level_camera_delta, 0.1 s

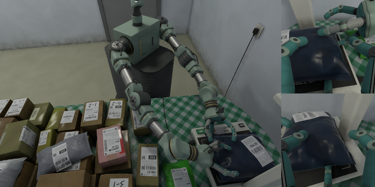R 315 689 221, 93 36 -11, -28 46 -84, 98, tips 0 -56 146, 49 28 146, -51 29 147. L 318 684 319, 0 31 -95, -87 -48 -15, 97, tips 0 56 147, 49 -29 147, -49 -28 146. Camera 798, -5 73 68, 100 7 0

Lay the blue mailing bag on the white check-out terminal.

R492503497501500502502t500500500i500500500m497501499 L496499505502500500498t500501500i500500500m503501500
